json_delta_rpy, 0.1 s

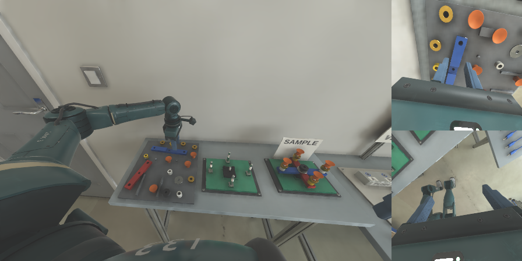R 331 -279 258, 0 0 -100, 0 -100 0, 110. L 490 319 64, 0 0 -100, -96 -27 0, 36. Base. Camera 108 36 504, 72 33 -61, 42 -91 0

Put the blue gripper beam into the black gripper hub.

{"left": {"position": {"x": 0.1, "y": 0.0, "z": -5.2}, "rotation": {"roll": 0.1, "pitch": -0.1, "yaw": -0.1}}}
